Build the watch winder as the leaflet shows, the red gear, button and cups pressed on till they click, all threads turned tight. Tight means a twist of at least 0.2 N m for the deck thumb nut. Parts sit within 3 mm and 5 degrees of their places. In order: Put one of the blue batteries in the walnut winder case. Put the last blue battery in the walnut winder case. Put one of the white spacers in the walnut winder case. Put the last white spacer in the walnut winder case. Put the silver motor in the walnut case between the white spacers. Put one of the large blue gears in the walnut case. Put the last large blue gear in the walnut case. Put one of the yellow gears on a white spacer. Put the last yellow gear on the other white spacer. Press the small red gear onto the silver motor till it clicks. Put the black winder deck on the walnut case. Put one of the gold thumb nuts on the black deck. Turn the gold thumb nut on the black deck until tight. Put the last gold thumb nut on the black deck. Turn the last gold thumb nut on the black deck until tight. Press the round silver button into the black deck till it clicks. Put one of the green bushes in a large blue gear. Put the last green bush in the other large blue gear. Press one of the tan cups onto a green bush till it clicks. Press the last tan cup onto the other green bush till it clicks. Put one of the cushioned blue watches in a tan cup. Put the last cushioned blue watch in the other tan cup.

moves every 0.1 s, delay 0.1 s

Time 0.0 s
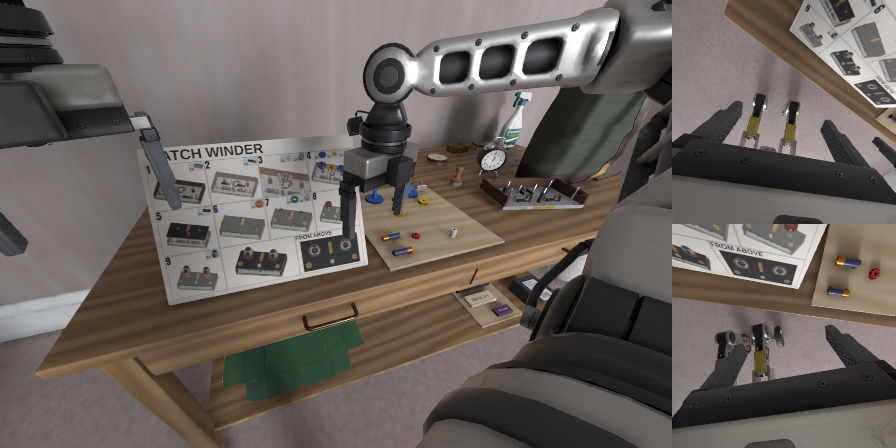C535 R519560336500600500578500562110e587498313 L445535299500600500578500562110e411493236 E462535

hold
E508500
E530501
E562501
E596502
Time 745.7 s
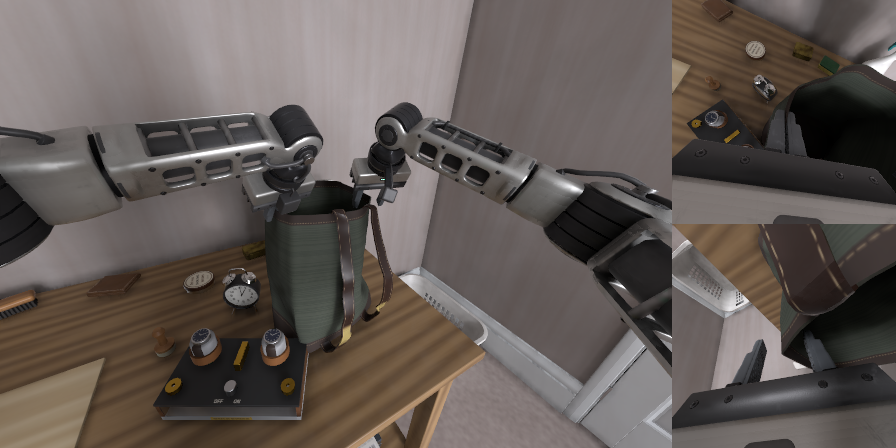C527 R521556386487584553403500477052e580532312 L468554362463578551578497562002e433517288 E488527

hold
R500499499500500499460
R500499499500500499460
R500499500500500500463
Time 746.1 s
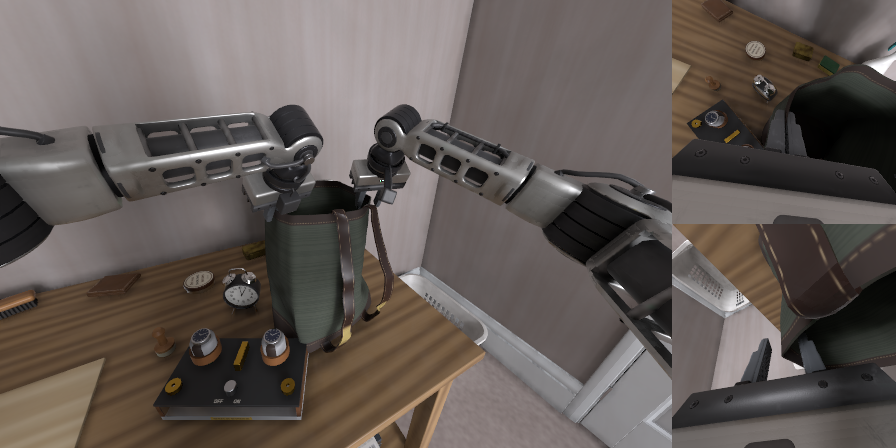C527 R521556386488584553403500477022e579533312 L468553362463578551578497562002e433517288 E488527

R500500500e503497498
hold
hold
hold
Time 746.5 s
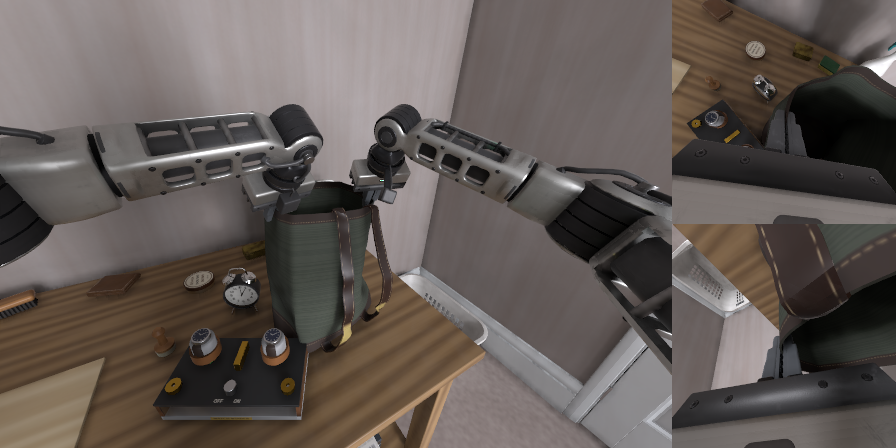C527 R521556386487584553403500477002e580532312 L468553362463578551578497562002e433517288 E488527

hold
hold
R497496501500499499500
R494492501
R493489501499499498500
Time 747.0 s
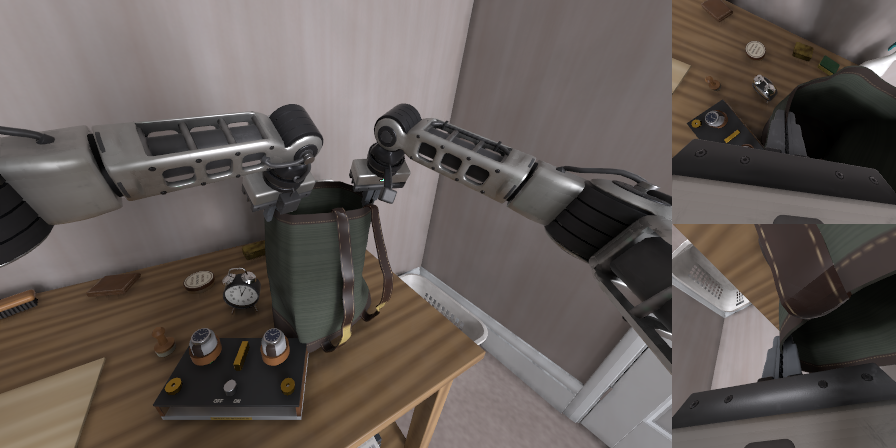C527 R520556386487584553403500476002e579531312 L468553362463578551578497562002e433517288 E488527

R493488501499499498500
R492487501500499498500
R492488501500499498500
R493489501499498498500
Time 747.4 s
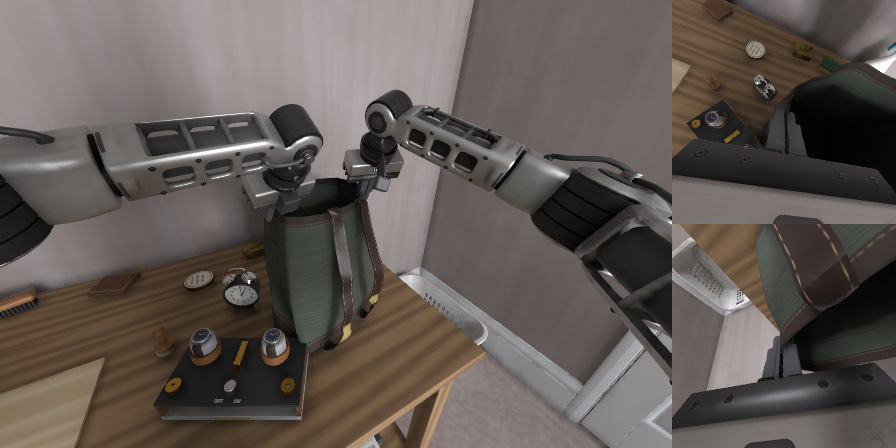C527 R517551387489585552403503475002e574528313 L468553362463578551578497562002e433517288 E488527

R494489501
hold
R499495500501500500500
hold
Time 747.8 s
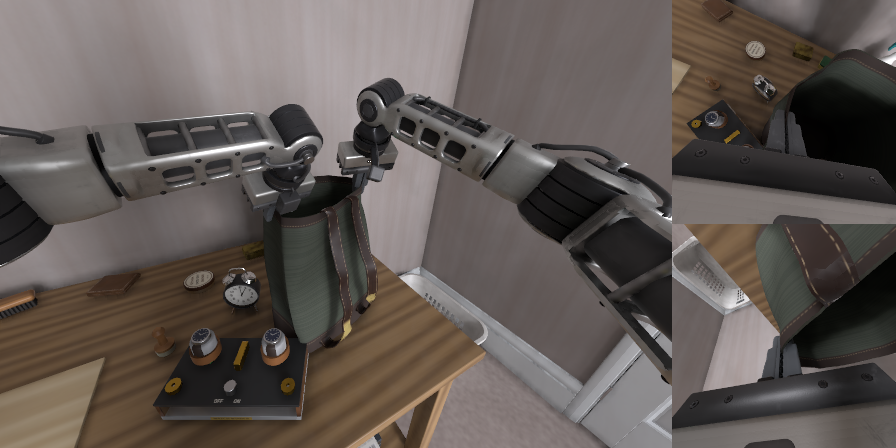C527 R515548387490586550404505473002e570526313 L468553362463578551578497562002e434517288 E488527

hold
hold
hold
hold
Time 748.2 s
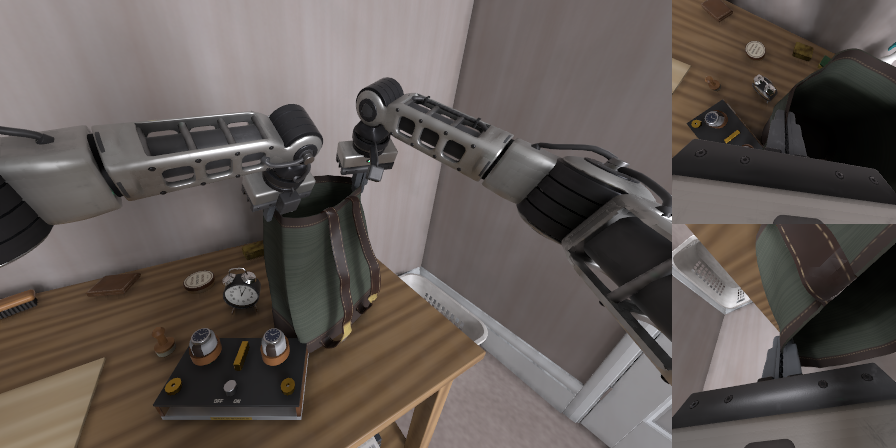C527 R514548387490585551404505473002e570526313 L468553362463578551578497562002e433517288 E488527

hold
hold
hold
hold
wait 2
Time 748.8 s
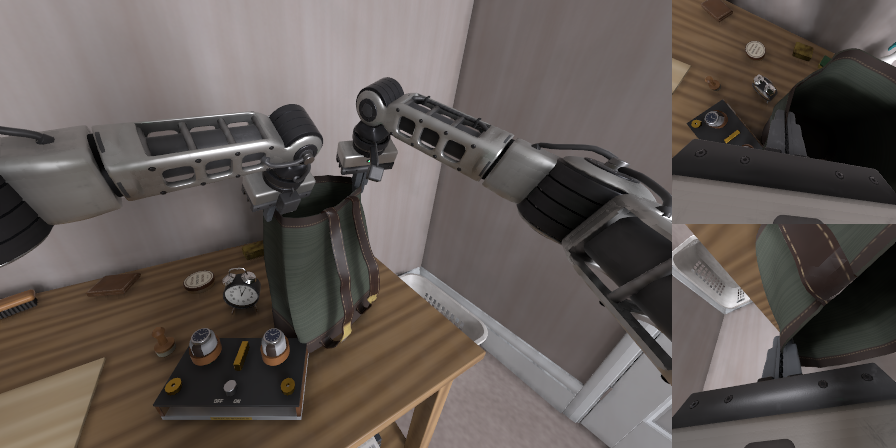C527 R515548387490585551404505473002e570526313 L468553362463578551578497562002e433517288 E488527

hold
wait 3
R502500501
R503503502500499501500 L500499500
R504505503501498502500
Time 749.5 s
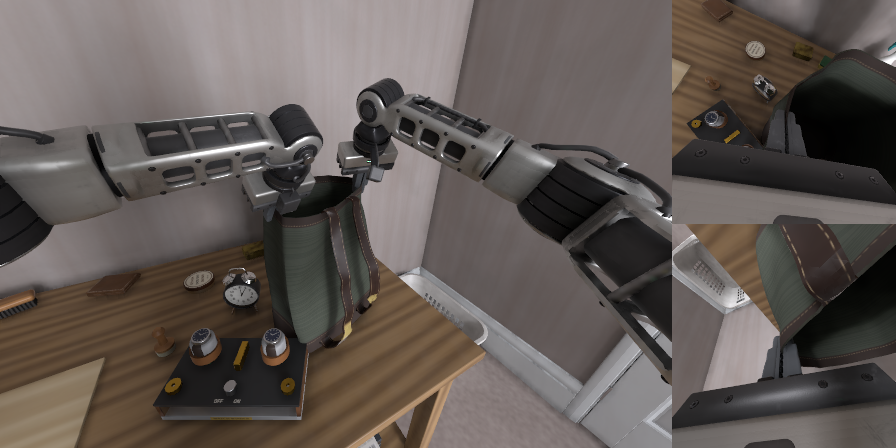C527 R515548388490585551404505473002e570526313 L468553362463578551578497562002e434517288 E488527

R503506503501498503500 L500500500
R503506503501498503500 L500501500
R503506504 L500501501
R503506504501499502500
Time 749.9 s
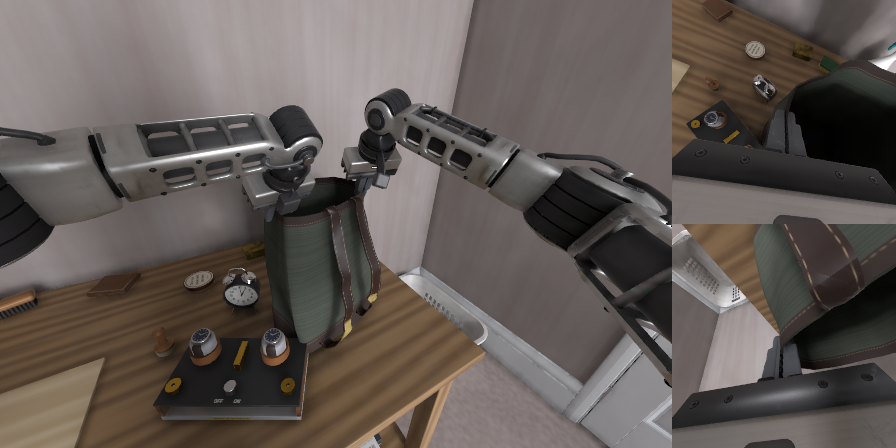C527 R516551389486584552404502471002e573528313 L468554363463578551578497562002e433517288 E488527

R503506503500499502540 L500500501
R502504502500499501540
R501502501500499501540 L500500500
R500502500500500500516
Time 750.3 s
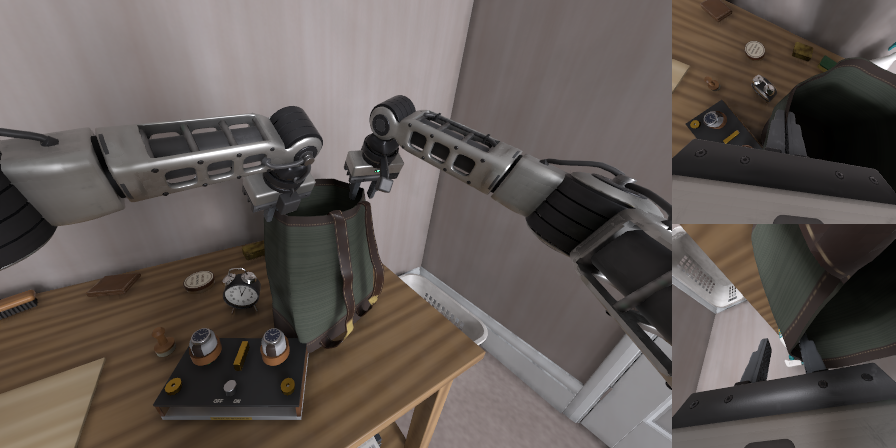C527 R517553390484584552405500470042e574530313 L468554363463578551578497562002e434517288 E488527

R500501499
hold
hold
hold
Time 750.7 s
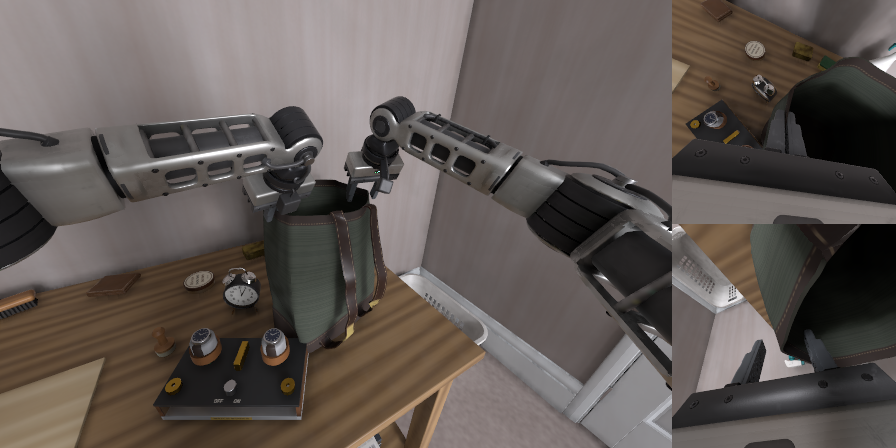C527 R517553390484584552405500470054e574530313 L468554363463578551578497562002e434517288 E488527

hold
hold
hold
hold
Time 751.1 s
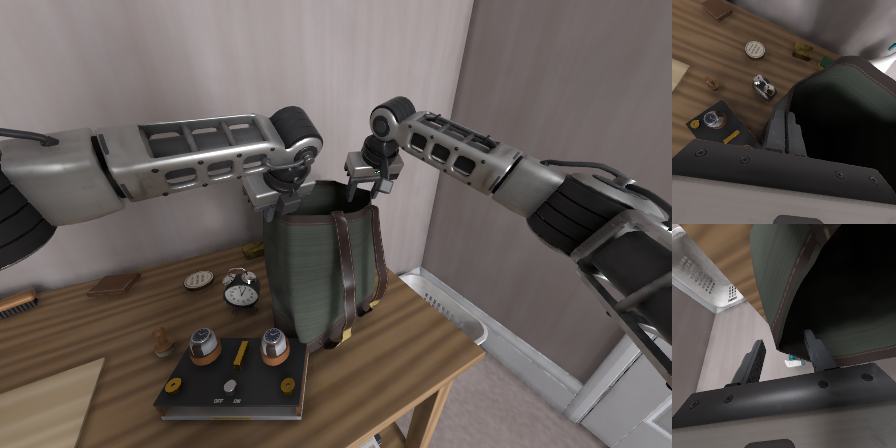C527 R517553390484584552405500470054e574530313 L468554363463578551578497562002e434517288 E488527

hold
hold
hold
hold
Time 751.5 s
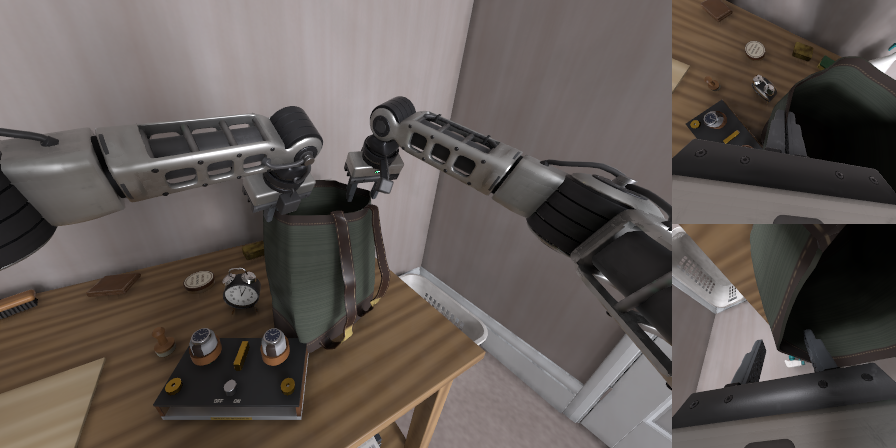C527 R517553390484584552405500470054e574530313 L468554363463578551578497562002e434517288 E488527

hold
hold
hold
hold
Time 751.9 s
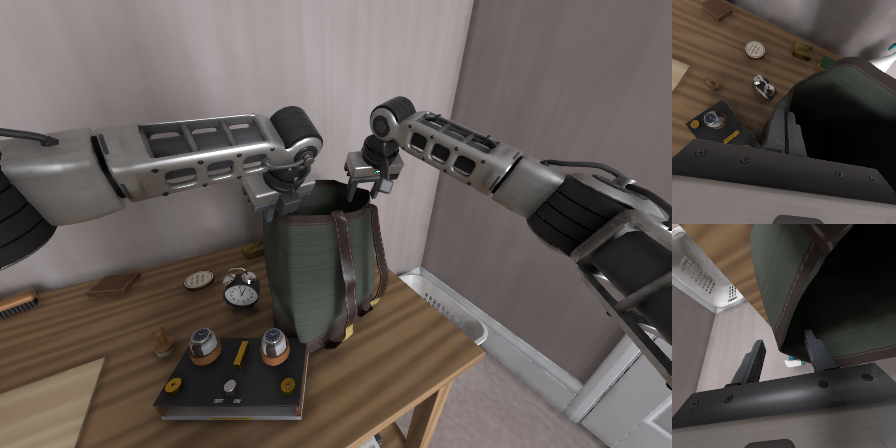C527 R517553390484584552405500470054e574530313 L468554363463578551578497562002e434517288 E488527

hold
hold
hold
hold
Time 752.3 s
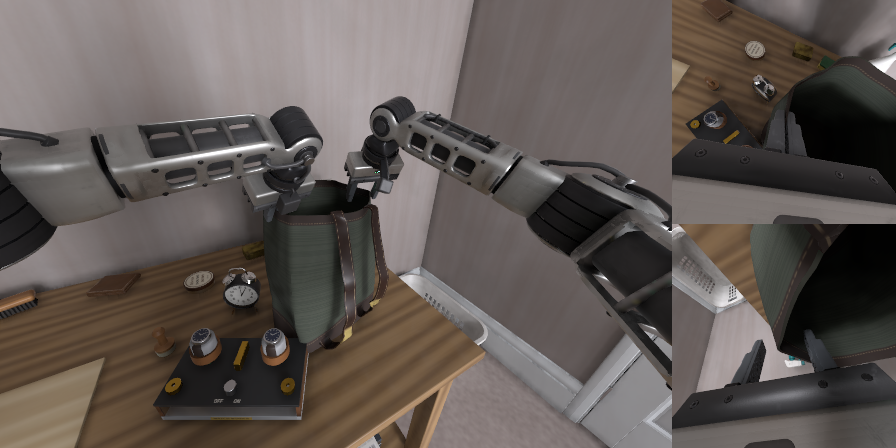C527 R517553390484584552405500470054e574530313 L468554363463578551578497562002e434517288 E488527

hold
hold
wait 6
L500500500500500500540
L500500500500500500540
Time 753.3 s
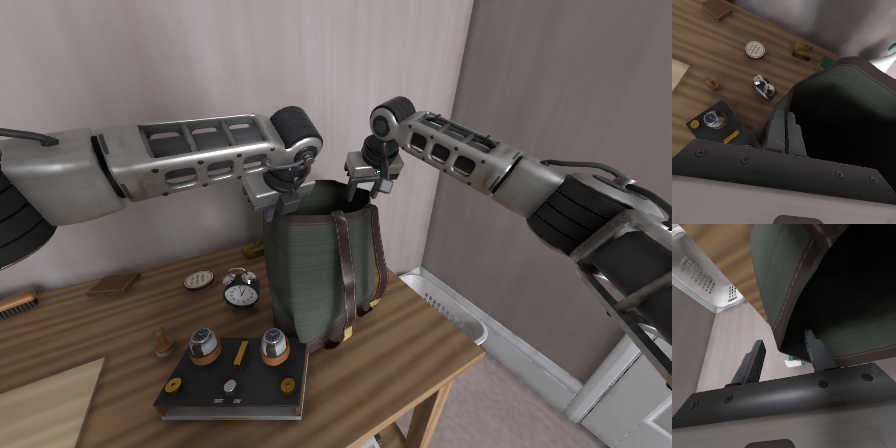C527 R517553390484584552405500470054e574530313 L468554363463578551578497562002e434517288 E488527

L500500500500500500536
hold
hold
hold
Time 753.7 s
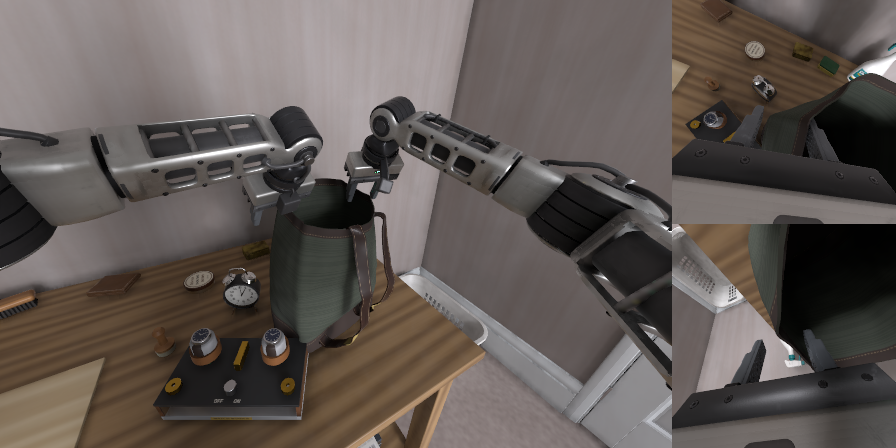C527 R517553390484584552405500470054e574530313 L468554363463578551578497562056e434517288 E488527

hold
hold
hold
hold
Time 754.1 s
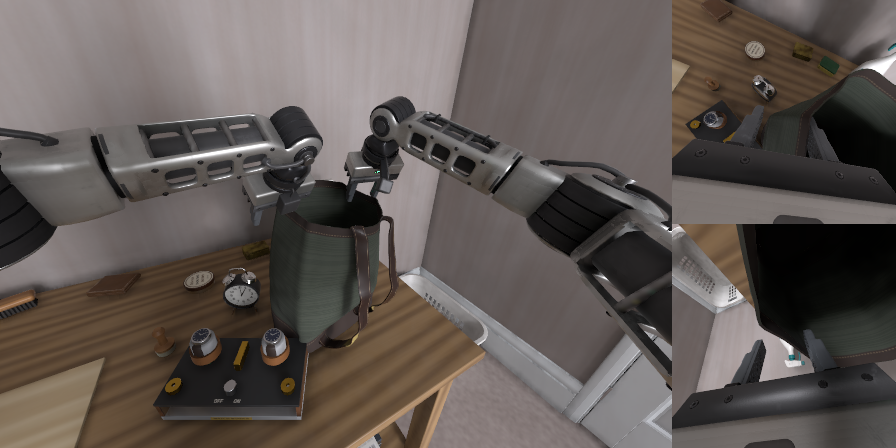C527 R517553390484584552405500470054e574530313 L468554363463578551578497562056e434517288 E488527

hold
hold
hold
hold
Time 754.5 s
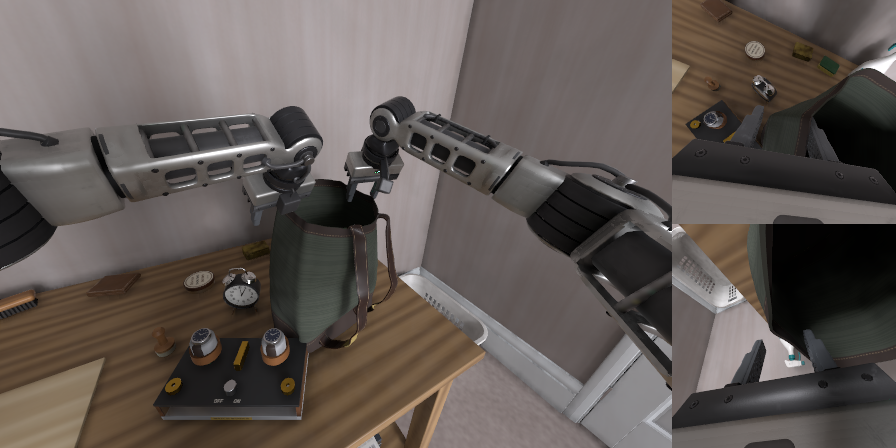C527 R517553390484584552405500470054e574530313 L468554363463578551578497562056e434517288 E488527

hold
hold
hold
hold
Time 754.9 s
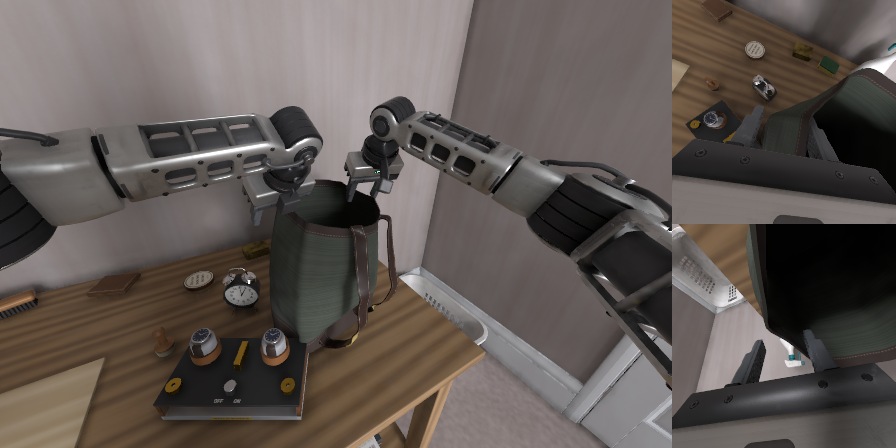C527 R517553390484584552405500470054e574530313 L468554363463578551578497562056e434517288 E488527

hold
hold
hold
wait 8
R502500498 L502500498
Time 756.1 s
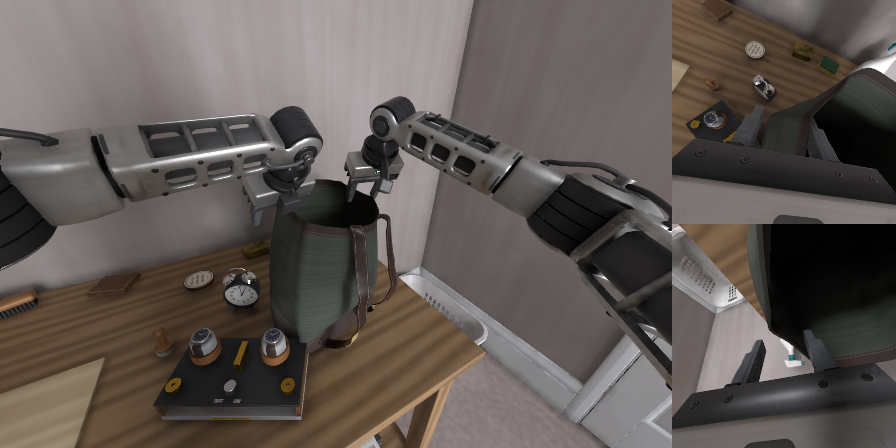C527 R517553390484584552405500470054e574530313 L468554363463578551578497562056e434517288 E488527

R503500495 L504500496
R504501494 L506500495
R503501494 L507500495
R504501494 L506500495
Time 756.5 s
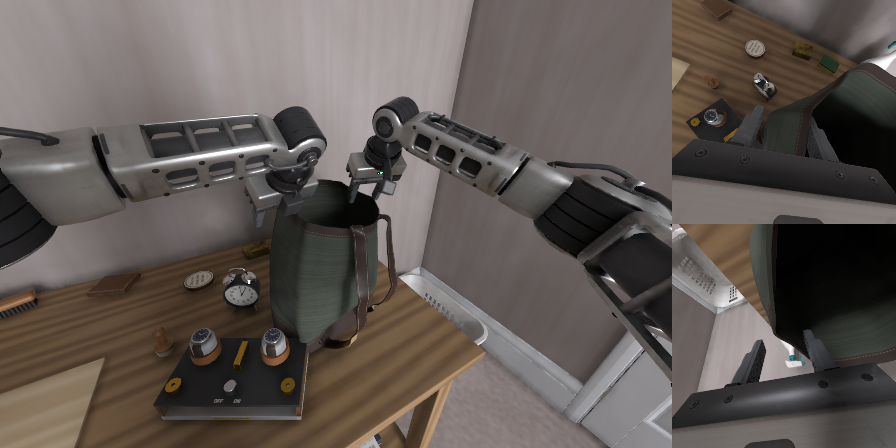C527 R518553388484584552405500470054e576531313 L469554362463578551578497562056e434517288 E488527

R504500494 L506500494
R504500494 L506500494
R503500494 L506500495
R503500494 L506500496
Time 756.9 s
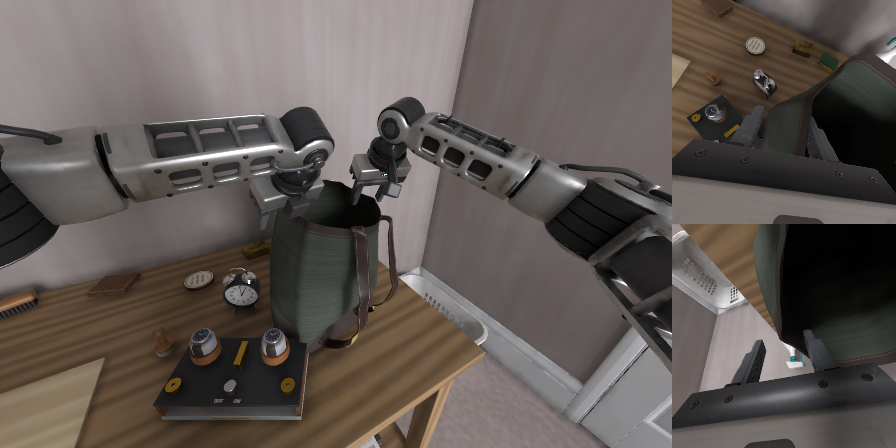C527 R520554386484584552405500470054e580531312 L472554359463578551578497562056e435517288 E488527

R503500495 L505500496
R503501497 L503500497
hold
hold
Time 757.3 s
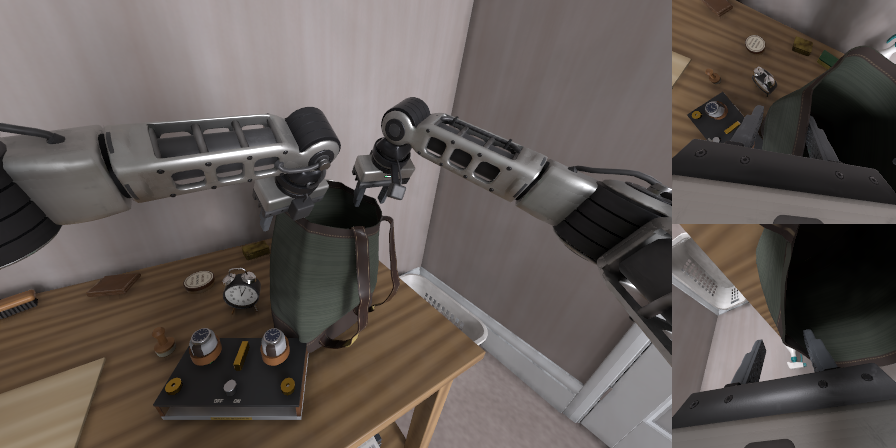C527 R521554384484584552405500470054e582532311 L474554358463578551578497562056e435516288 E488527

hold
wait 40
R498496497 L503496501
R496492495 L506492501
R496489493 L507487500
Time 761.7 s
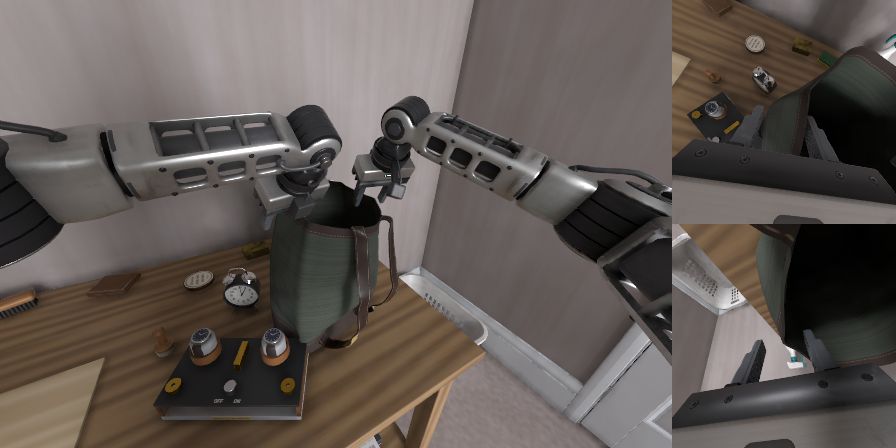C527 R521553383484584552405500470054e582532311 L474553358463578551578497562056e436516288 E488527

R498486493 L506483498
R501480493 L504477496
R503474492 L502473494499501500500
R507474487 L495480488496504499500
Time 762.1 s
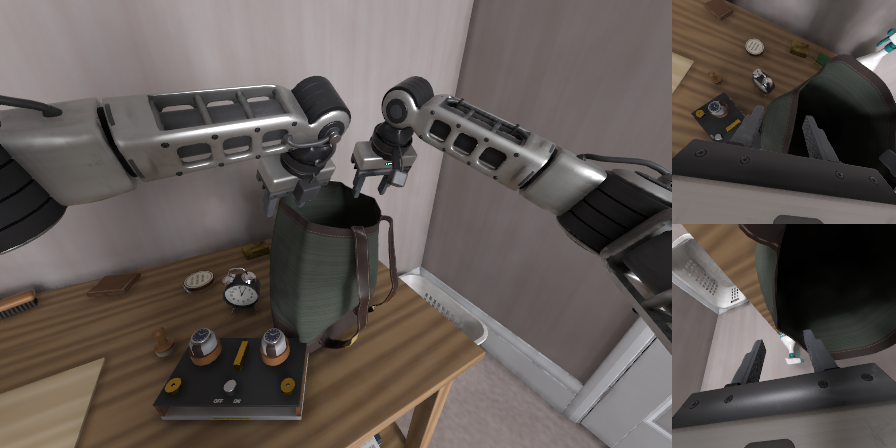C527 R520545380484584552405500470054e582529311 L477545357463578551578497562056e439512287 E488527

R512478480499501500500 L489490482494508497500
R518487471498502500500e523494489 L482500476491511496500
R523494463498503499500e530497485 L479505472489514496500
R526497459497503499500e531499483 L478508471489515495500
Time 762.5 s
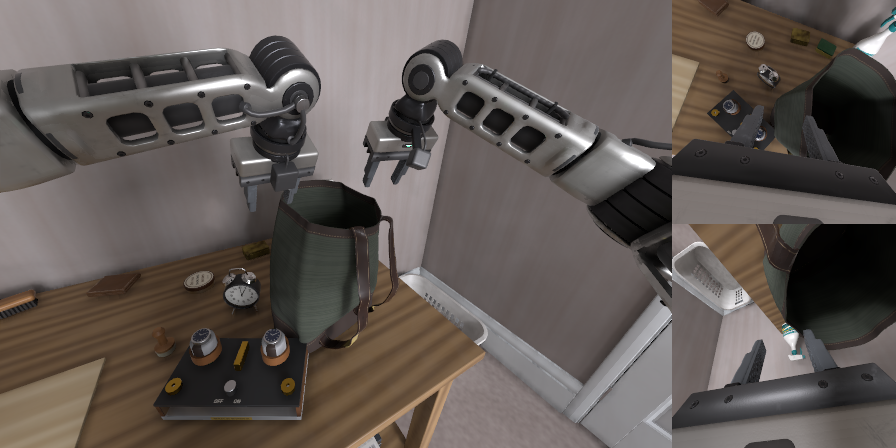C527 R527538370485584551404500472054e587525308 L471541348473584546586500552056e430510285 E488527

R526498459497503499500 L478510471489514495500
R526498459497503499500 L478513473488514495500
R526498458497503500500 L479517474488514496500
R526498459497503500500 L478526474487513497500
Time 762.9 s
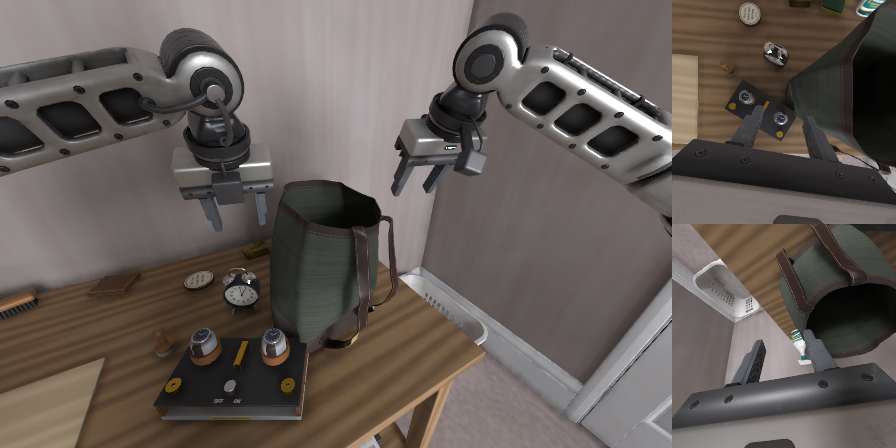C527 R538536352488586549403500476054e600525301 L462546336488593536595500532056e412514279 E488527

R525498461497503499500 L476536473485512498500
R519499470497502499500 L477543475485511498500
R512500480 L479546478486511498500
R506500490 L480546480486511498500
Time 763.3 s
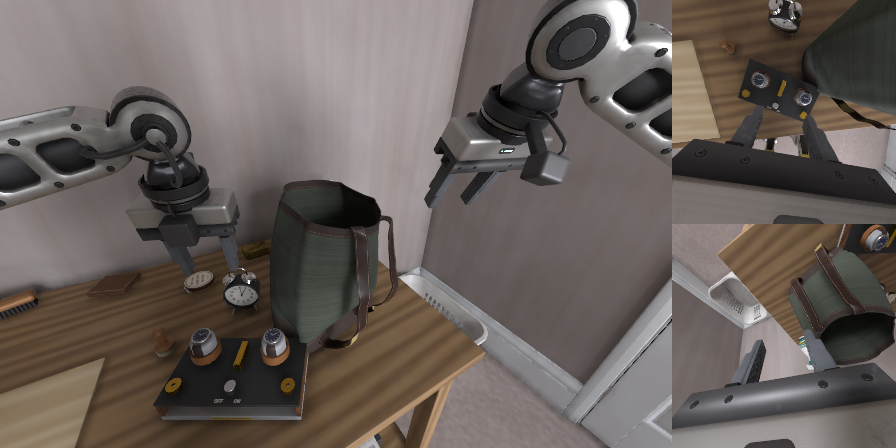C527 R547536338490588547402500479054e609526293 L452562325497598518599501514056e400523273 E488527

L481543482487510498500
L485530486490507499500
L491517491494505500500
L496508495497502500500
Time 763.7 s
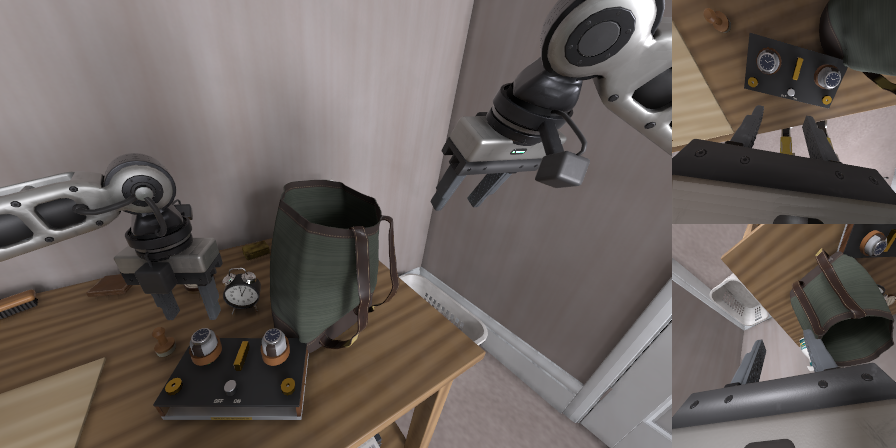C527 R548536336490588546402500479054e611526291 L445577318500600502600500501056e393533269 E488527

L499505498
L500503500
L500502501
hold
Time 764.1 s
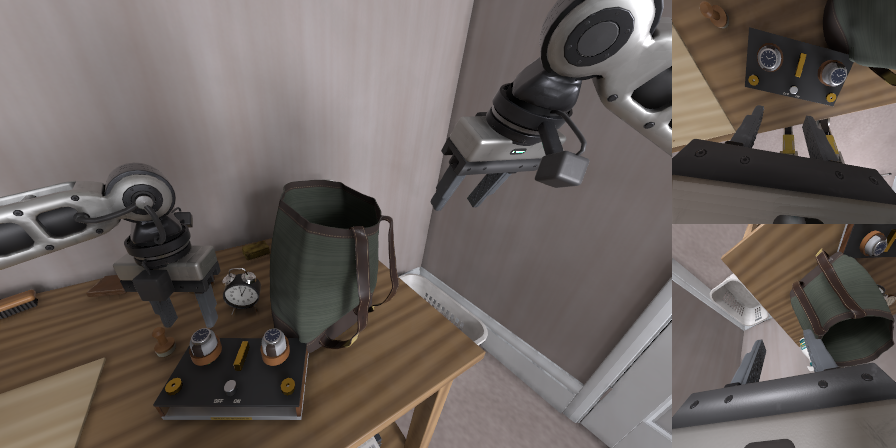C527 R548536336490588546402500479054e611526291 L444579318500600500600500500056e393534268 E488527

hold
L500500500
hold
hold
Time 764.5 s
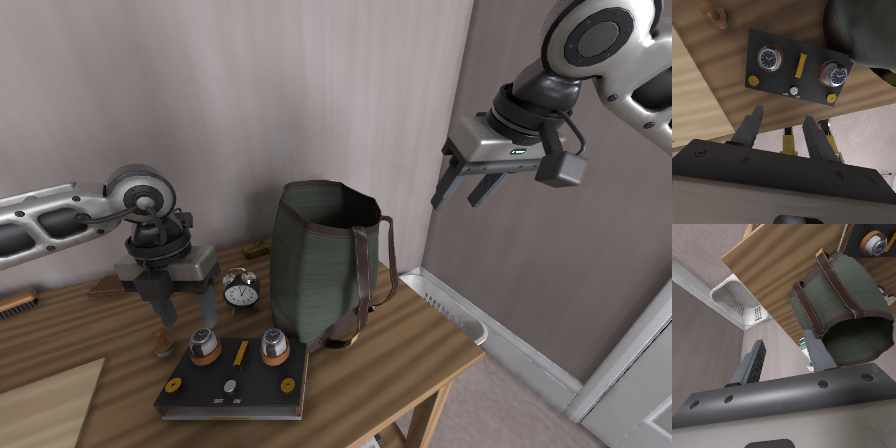C527 R548536336490588546402500479054e611526291 L444580318500600500600500500056e393534268 E488527

hold
hold
hold
hold
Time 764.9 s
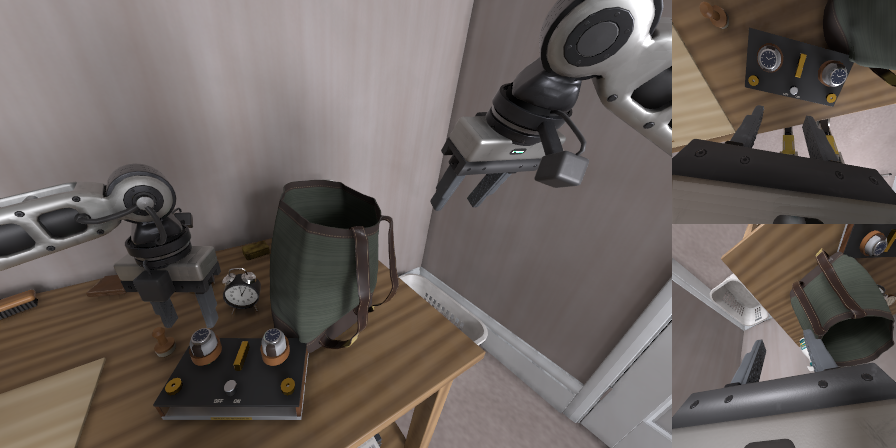C527 R548536336490588546402500479054e611526291 L444580318500600500600500500056e393534268 E488527

done
